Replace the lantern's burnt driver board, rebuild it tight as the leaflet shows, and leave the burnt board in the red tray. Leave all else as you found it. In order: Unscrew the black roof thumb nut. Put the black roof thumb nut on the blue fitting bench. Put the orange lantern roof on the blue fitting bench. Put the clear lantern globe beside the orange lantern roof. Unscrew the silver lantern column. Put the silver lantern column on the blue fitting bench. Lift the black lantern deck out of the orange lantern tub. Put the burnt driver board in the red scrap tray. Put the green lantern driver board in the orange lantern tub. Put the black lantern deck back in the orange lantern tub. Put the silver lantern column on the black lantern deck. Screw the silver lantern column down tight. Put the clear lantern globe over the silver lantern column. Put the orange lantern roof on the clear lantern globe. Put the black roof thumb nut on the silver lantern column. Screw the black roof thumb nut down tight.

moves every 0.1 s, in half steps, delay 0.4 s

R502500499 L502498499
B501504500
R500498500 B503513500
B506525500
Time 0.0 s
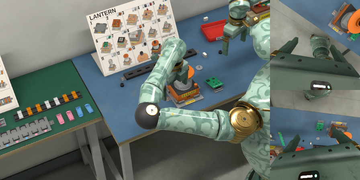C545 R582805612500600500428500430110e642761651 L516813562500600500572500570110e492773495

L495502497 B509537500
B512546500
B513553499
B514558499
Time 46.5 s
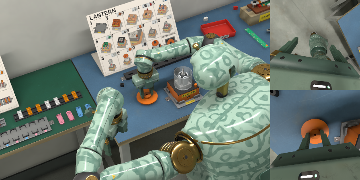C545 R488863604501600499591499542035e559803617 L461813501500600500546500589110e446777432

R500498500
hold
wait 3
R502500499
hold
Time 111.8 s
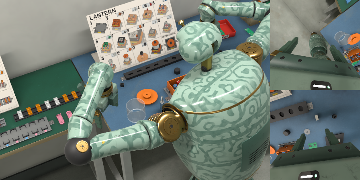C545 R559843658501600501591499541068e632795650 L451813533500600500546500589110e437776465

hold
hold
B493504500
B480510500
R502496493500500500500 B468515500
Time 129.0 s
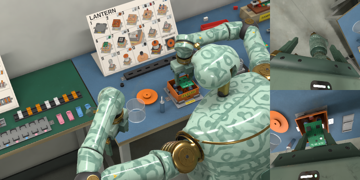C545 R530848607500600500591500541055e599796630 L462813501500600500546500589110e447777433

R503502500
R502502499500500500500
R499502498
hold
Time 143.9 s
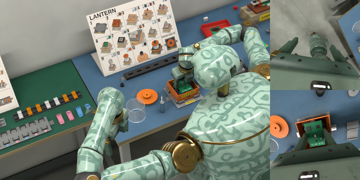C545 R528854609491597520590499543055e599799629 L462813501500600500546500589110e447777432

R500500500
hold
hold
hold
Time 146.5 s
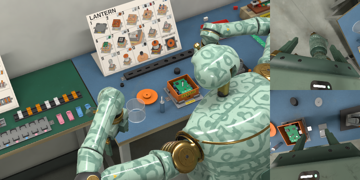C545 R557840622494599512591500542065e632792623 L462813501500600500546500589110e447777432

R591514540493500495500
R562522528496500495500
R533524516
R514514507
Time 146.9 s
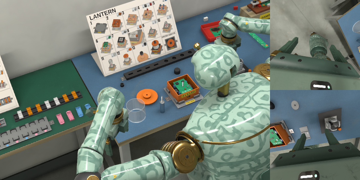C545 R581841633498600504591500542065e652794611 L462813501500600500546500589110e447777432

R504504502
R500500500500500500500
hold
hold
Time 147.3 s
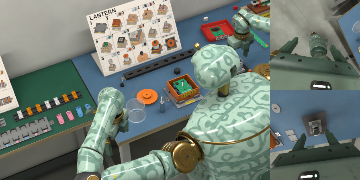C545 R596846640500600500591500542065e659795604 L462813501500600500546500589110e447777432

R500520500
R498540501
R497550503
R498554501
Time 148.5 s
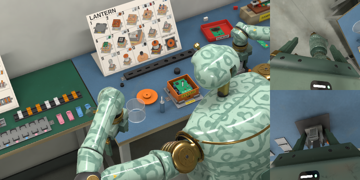C545 R595863640501600500591499542065e658796605 L462813501500600500546500589110e447777432

R499476498
R495454497
R478438487
R456432477
R430440465
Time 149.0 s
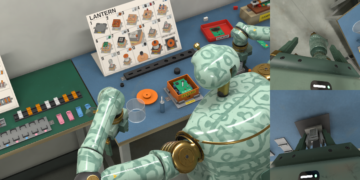C545 R595862640501600500591499542051e658795605 L462813501500600500546500589110e447777432

R408452455
R397466449e422492560
R394476449e414484556
R394482449
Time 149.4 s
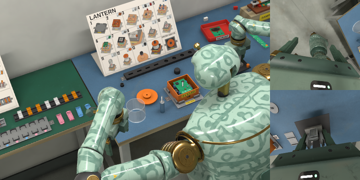C545 R588849637500600500591499541051e654795610 L462813501500600500546500589110e447777432

R394488449
R393492447
R392492446
R397494449
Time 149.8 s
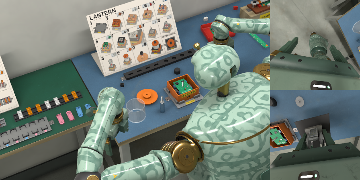C545 R568842627501600500591499542051e640793619 L462813501500600500546500589110e447776433

R407498454
R434510467
R460520482
R485514495
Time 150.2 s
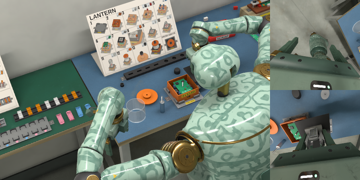C545 R545840616501600500591499542051e616792628 L462813501500600500546500589110e447776433

hold
R502500499
hold
hold
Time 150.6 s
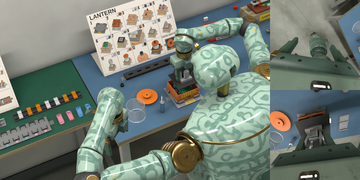C545 R529842608501600500591499542051e598793629 L461813501500600500546500589110e447776433

R500500500
R500502500
R500506500500502500500
R502508499
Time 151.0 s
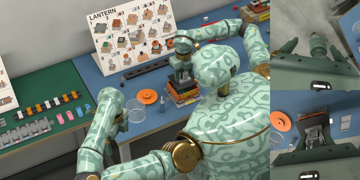C545 R529843608500600500591500542051e598793629 L462813501500600500546500589110e447776432

R502508499
R500508500
R500508500
R502508499
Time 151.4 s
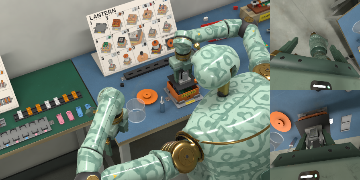C545 R529844608501600500591500541051e598794630 L462813501500600500546500589110e447776432

R502508499
R500508500
R500508500
R502508499
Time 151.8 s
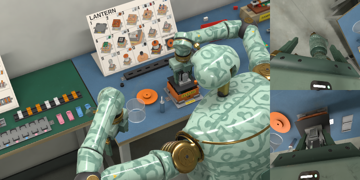C545 R529846608501600500591500541051e598795630 L462813501500600500546500589110e447776432

R502508499
R500508500
R500508500
R500508497
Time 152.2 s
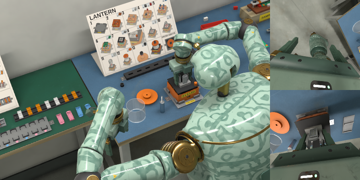C545 R529848608501600500591500541051e598797630 L462813501500600500546500589110e447776432

R502508499
R502510499
R500498500
hold
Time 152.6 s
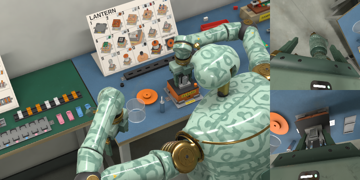C545 R529850608501600500591500541051e598797629 L462813501500600500546500589110e447776432

hold
hold
hold
hold
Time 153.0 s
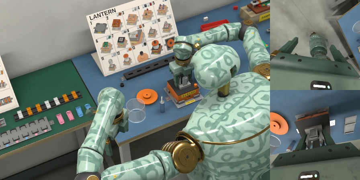C545 R529851608500600500591500541051e598798629 L462814501500600500546500589110e447777432

R502500499
R502500499500500500513
hold
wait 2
R500496500
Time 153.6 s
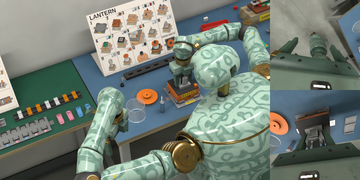C545 R529851608500600500591500541057e598798629 L462813501500600500546500589110e447776432

R502478499
R502456499
R502442499
R499434498
R500432497
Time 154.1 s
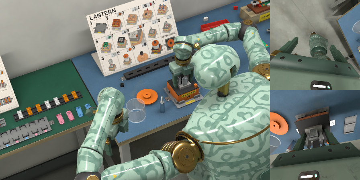C545 R529850608501600500591500541064e598797630 L462813501500600500546500589110e447776432

R498432494500500500487
R484448482
R468468467500500500475
R450496443
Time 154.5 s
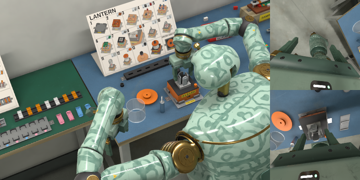C545 R529839608500600500591500541064e598791629 L462813501500600500546500589110e447776432

R436516426500498500489
R433524426
R440524433
R453522446
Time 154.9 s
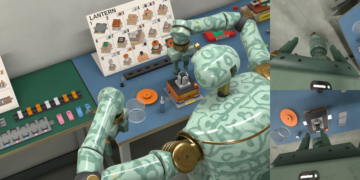C545 R525828604500600500591500541026e593785628 L462813501500600500546500589110e447776432

R462524456
R474530470
R484534482
R495522491
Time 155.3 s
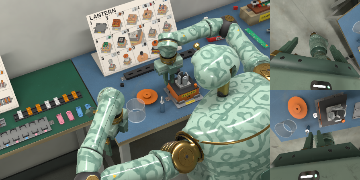C545 R510833587501600500591499542015e570788623 L462813501500600500546500589110e447776433

R497506497
hold
R502500499
R503504500
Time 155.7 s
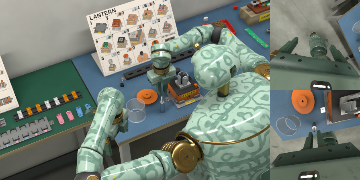C545 R505838581501600500591499542015e566791621 L462813501500600500546500589110e447776432

R501518502
R500536503
R500542503
R500540500
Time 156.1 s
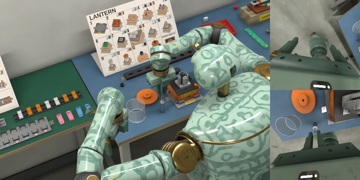C545 R505840581500600500591500542015e565792621 L462813501500600500546500589110e447776432

R502522499
R502506499500498500485
hold
hold
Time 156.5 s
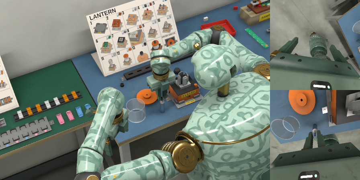C545 R505847582500600500591500542015e566797621 L462813501500600500546500589110e447776432

hold
R502496499
R503476500500498500500
R504454502500490500500
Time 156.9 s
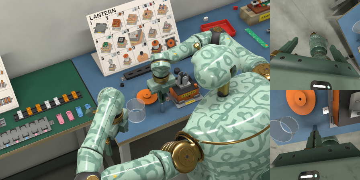C545 R505849582500600500591500542005e566798621 L462813501500600500546500589110e447776432

R508442509500468500500
R516440515500444500500
R520448520500424500500
R522458523500414500500
R524462524500410500500
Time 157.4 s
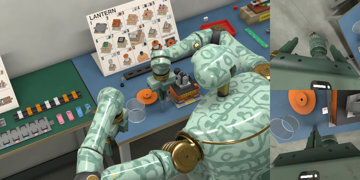C545 R505844582500600500589500545004e566795621 L462813501500600500546500589110e447776432

R524464524500408500500
R524464524500408500500
R524464524500408500500
R524464524500406500500
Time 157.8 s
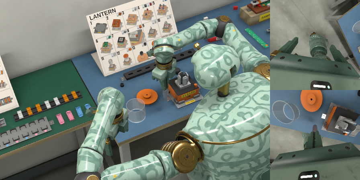C545 R509833586500600500553500585004e572784623 L462813501500600500546500589110e447776432

R525466523502408499500
R525468523502408499500
R524472524500406500500
R524476524500408500500
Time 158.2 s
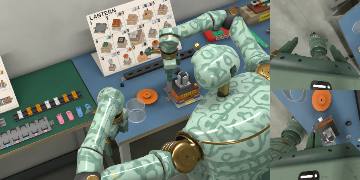C545 R514825592500600500485500599004e580775624 L462813501500600500546500589110e447777432

R524480524500408500500
R522484523500414500500
R520490520500422500500
R517492517502430499500
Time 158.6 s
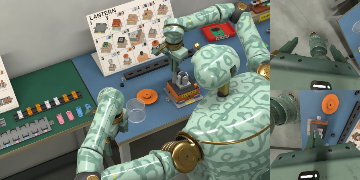C545 R519819597500600500424500565004e587769624 L462813501500600500546500589110e447776432

R516496515502436499500
R517500517500434500500
R520504520500428500500
R514510517500444500500
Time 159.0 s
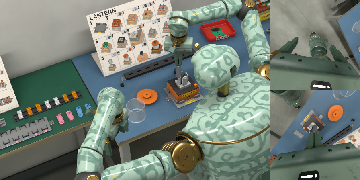C545 R524815602499600499400500506004e594766624 L462813501500600500546500589110e447777432

R508512509500464500500
R505510503502482499500
hold
R502498499500500500500
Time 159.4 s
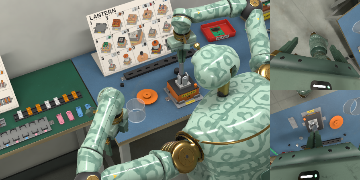C545 R528816606500600499410500456004e599766624 L462813501500600500546500589110e447777432

hold
R500500500
R498512501
R500526503
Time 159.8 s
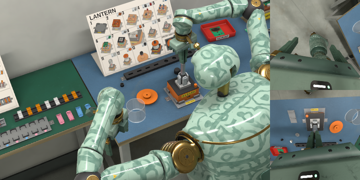C545 R529818608500600500419500441004e600766624 L462813501500600500546500589110e447776432

R501538502
R500542500
R500538500
R502528499
R502516499
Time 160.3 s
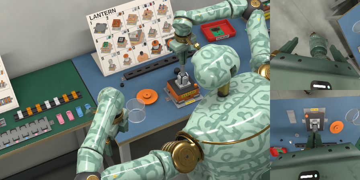C545 R529821608501600500419500441004e600768625 L462813501500600500546500589110e447776432

hold
hold
hold
R502500499
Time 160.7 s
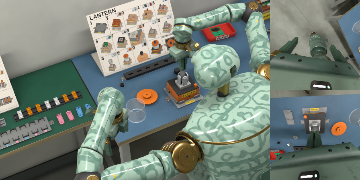C545 R529829608500600500419500442004e599772626 L462813501500600500546500589110e447776432

R502504499
R500508500
R500510500
R502508499
R500508500
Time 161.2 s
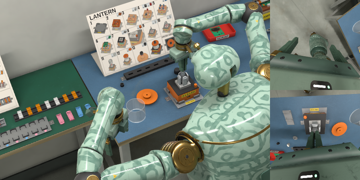C545 R529830608500600500419500442004e599772626 L462813501500600500546500589110e447776432

R500508500
R500508500
R500506500
R500506500
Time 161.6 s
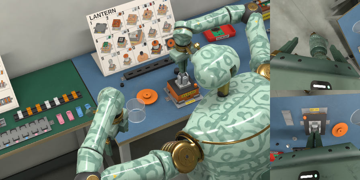C545 R529832608500600500419500442004e599774627 L462813501500600500546500589110e447776432

R500500500500500500500
hold
hold
hold
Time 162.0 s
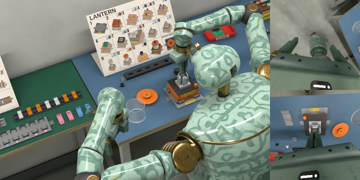C545 R529833608500600500419500442005e599774627 L462813501500600500546500589110e447776432

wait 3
R500502500498504501500
R500502500498528501500
R500502500500558500500
R500502500500586500500
R500502500498606501500
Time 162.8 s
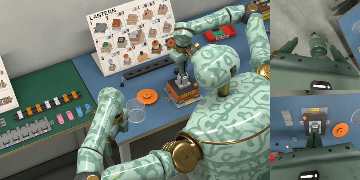C545 R529833608500600500419500442004e599774627 L462813501500600500546500589110e447776432

R500502500498614501500
R500502500500616500500
R500502500498618501500
R500502500500618503500
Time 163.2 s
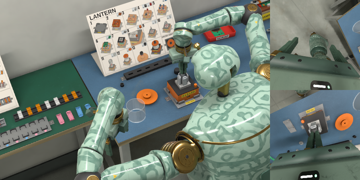C545 R529833608500600500402500478004e599775627 L462813501500600500546500589110e447776432

R500502500501616502500
R500502500500616500500
R501502502501616502500
R501502502501616502500
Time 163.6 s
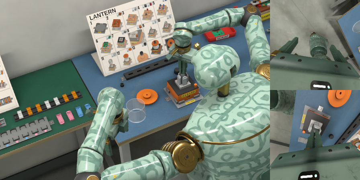C545 R529833608500600500421500561005e599779628 L462813501500600500546500589110e447776432

R500502500501618502500
R500502500501616502500
R500502500501614502500
R500502500501616502500
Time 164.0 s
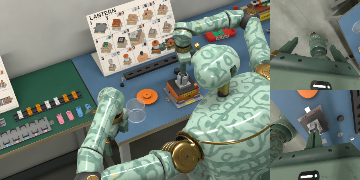C545 R529833608500600500507500600005e598783629 L462813501500600500546500589110e447776432

R502502499501614502500
R502502499501616502500
R500502500500618500500
R500502500500616500500
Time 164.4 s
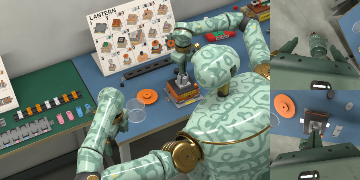C545 R529833608501600500575500567005e598786629 L462813501500600500546500589110e447776432

R500502500500616500500
R500502500500616500500
R499502498500616500500
R499502498500612500500
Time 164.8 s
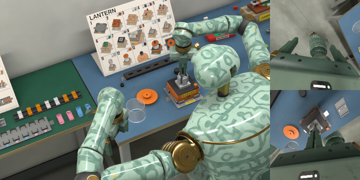C545 R529833608501600500599499485004e597791629 L462813501500600500546500589110e447776432

R500502500500596500500
R500502500501576502500
R500502500501542502500
R500502500500514500500
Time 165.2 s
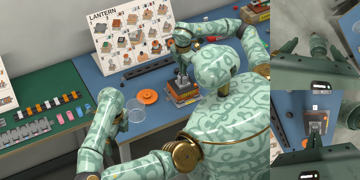C545 R529833608501600500552499415004e596796629 L462813501500600500546500589110e447776432

hold
hold
R500498500
hold
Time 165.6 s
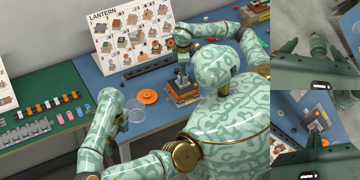C545 R529834608501600500499500400004e595799629 L462813501500600500546500589110e447776432

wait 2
R500500500500496500510
R500502500500486500500
R500502500500464500500
R502500499500440500500
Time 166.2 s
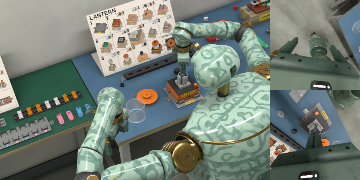C545 R529834608501600500498500400005e595800629 L462813501500600500546500589110e447776432

R502498499500414500500
R502498499500394500500
R502498499500386500500
R502500499500386500500
